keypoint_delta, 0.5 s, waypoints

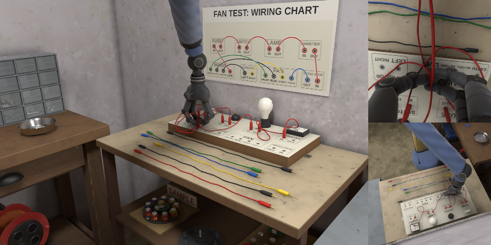R 45 443 1287, 0 100 1, -74 0 67, 0, tips 0 -10 157, 15 16 161, -15 -1 156. Base. Camera 496, -1 32 95, 100 4 0

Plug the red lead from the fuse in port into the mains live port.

R499498501520500483481500519t500482503i500510499m500523503 B500500500
